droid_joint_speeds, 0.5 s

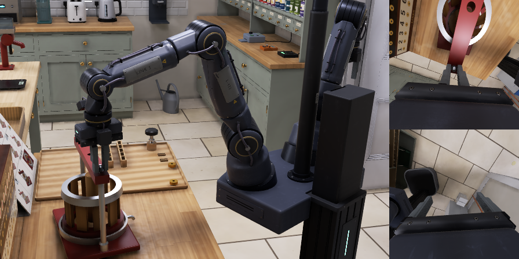R joints 51 -5 -13 90 -10 76 -63, 182 -567 1166, 0 0 -100, 0 -100 0, 110. L joints 56 7 -21 80 -2 74 -86, 159 638 1133, 0 0 -100, -19 -98 0, 15. Torso joints 590. Base. Camera -883 1291 1704, 68 -64 -36, -68 -73 3

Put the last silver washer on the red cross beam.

[0.00, 0.00, 0.00, 0.00, 0.00, 0.00, 0.00, 0.00, 0.00, 0.00, 0.00, 0.02, -0.01, -0.03, 0.01, 0.90, 0.000, 0.000, 0.000, 0.000]
